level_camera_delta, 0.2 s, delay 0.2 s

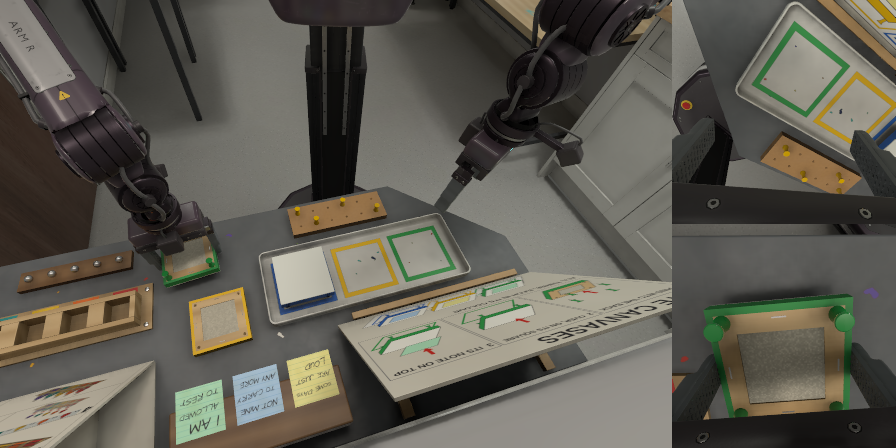R -272 580 318, 2 100 0, 94 -2 35, 98. L 225 437 378, -17 99 0, -68 -12 -72, 110. Base. Camera 1415, 2 83 56, 100 -2 0

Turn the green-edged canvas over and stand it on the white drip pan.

R543454501501507470492 L473489490504485530500 B500500500
